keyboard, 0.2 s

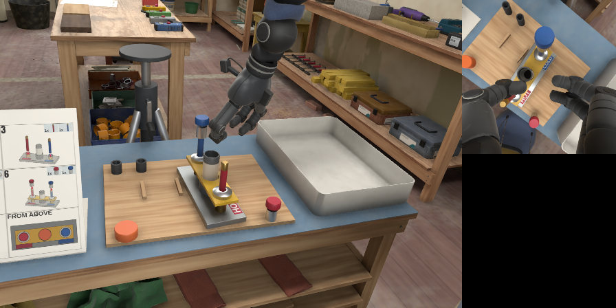R 34 403 800, -25 94 21, 60 -2 80, 41, tips 0 -32 158, 15 31 160, -15 31 160. Camera 582, 5 50 87, 100 -9 0

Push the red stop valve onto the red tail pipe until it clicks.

> d35 f15 s29
